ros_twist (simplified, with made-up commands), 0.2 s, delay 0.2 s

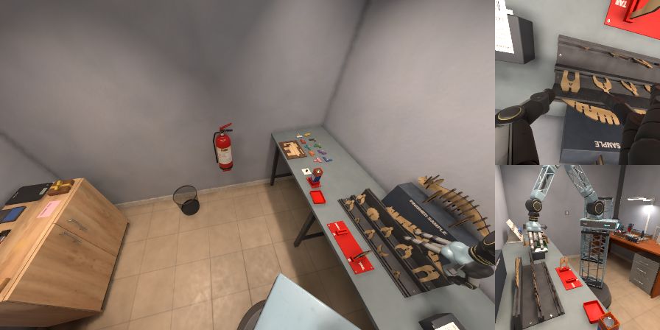R 611 -319 188, 13 -4 -99, 57 82 4, 80, tips 0 -53 175, 30 124 157, 0 51 178, -30 124 157. Base. Camera 8 248 978, 59 39 -71, 55 -83 0

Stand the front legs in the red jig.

twist: {linear: {x: 0.002, y: -0.012, z: -0.046}, angular: {x: 0.01, y: 0.00, z: -0.07}}
gripper: {position: 0.081}
thumb: {thumb_x: 0.000, thumb_y: 0.000, thumb_z: 0.000}
index: {index_x: 0.000, index_y: 0.000, index_z: 0.000}
middle: {middle_x: 0.000, middle_y: 0.000, middle_z: 0.000}
ring: {ring_x: 0.000, ring_y: 0.000, ring_z: 0.000}
cmd_vel: {linear: {x: 0.000, y: 0.000}, angular: {z: 0.00}}
